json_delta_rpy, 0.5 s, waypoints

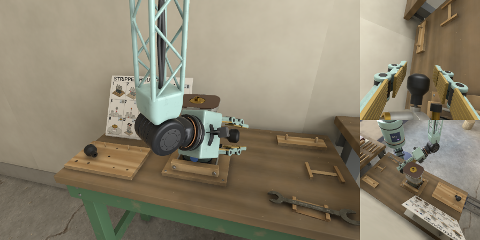R 669 -80 906, 4 -90 -44, -29 41 -87, 60. Base. Camera 308 414 1276, 73 -52 -45, -60 -80 -6

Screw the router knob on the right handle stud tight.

{"arm": {"position": {"x": -57.4, "y": 17.5, "z": 28.2}, "rotation": {"roll": 0.7, "pitch": 0.2, "yaw": -2.0}}}
